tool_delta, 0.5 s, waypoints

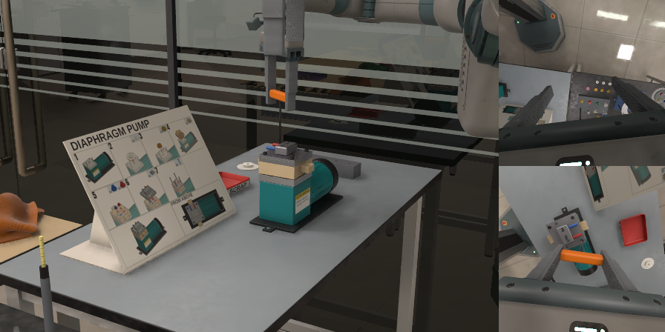R 76 353 1665, 0 100 0, -49 0 87, 79. L 46 107 902, 0 100 0, -24 0 -97, 128. Base. Camera 640, 0 30 96, 100 0 0

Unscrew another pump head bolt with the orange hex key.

R500500501500500645490 L500500501 B500500500
